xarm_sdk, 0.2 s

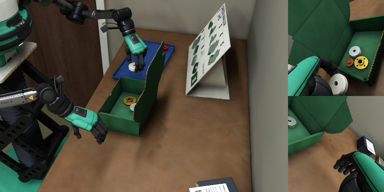R 454 -266 899, -1 0 -100, 97 24 -1, 56, tips 15 12 125, 21 82 125, 4 82 125, -12 83 121, -27 85 110. L 501 161 902, -1 0 -100, -75 66 1, 43, tips 15 -17 124, 24 -74 125, 6 -76 125, -10 -43 56, -22 -42 51. Base. Camera 788 -924 1656, -17 75 -64, 98 22 0
right.set_servo_cartesian([454.1, -266.4, 899.1, -179.4, -0.3, 103.9])
right.set_gripper_position(494)
right.move_thumb(14.8, 11.6, 124.5)
right.move_index(20.9, 82.4, 125.2)
right.move_middle(4.2, 82.4, 125.0)
right.move_ring(-12.0, 82.8, 121.4)
right.move_little(-27.0, 84.7, 109.6)
left.set_servo_cartesian([500.6, 161.5, 901.8, 179.4, -0.3, -131.1])
left.set_gripper_position(379)
left.move_thumb(14.6, -17.4, 124.4)
left.move_index(24.2, -74.3, 125.2)
left.move_middle(6.2, -76.0, 124.9)
left.move_ring(-9.9, -43.3, 55.7)
left.move_little(-21.7, -41.8, 51.1)
base.move(0.0, 0.0, 0.0)

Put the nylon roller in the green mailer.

right.set_servo_cartesian([454.1, -266.5, 899.0, -179.4, -0.4, 103.9])
right.set_gripper_position(493)
right.move_thumb(15.1, 12.4, 124.5)
right.move_index(21.0, 82.8, 125.2)
right.move_middle(4.3, 82.2, 124.9)
right.move_ring(-12.0, 82.1, 121.3)
right.move_little(-27.0, 84.8, 109.5)
left.set_servo_cartesian([495.4, 93.6, 903.4, 179.8, -0.5, -143.1])
left.set_gripper_position(246)
left.move_thumb(15.9, -34.2, 121.3)
left.move_index(22.9, -64.3, 123.4)
left.move_middle(6.1, -67.7, 123.0)
left.move_ring(-10.0, -43.6, 55.5)
left.move_little(-21.1, -41.0, 52.0)
base.move(0.2, 0.1, 0.0)
